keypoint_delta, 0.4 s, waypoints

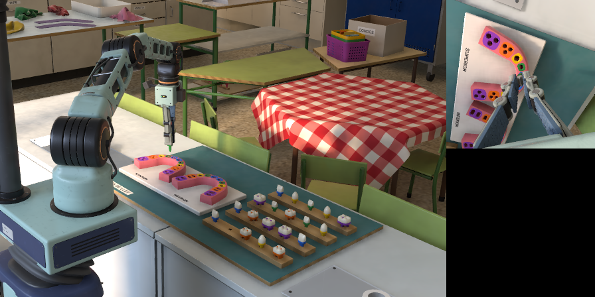R -155 763 2006, 1 100 -1, 25 1 97, 11. Base. Camera 882, 1 37 93, 100 -2 0

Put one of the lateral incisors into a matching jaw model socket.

R498504507499501506497501498 B500500500
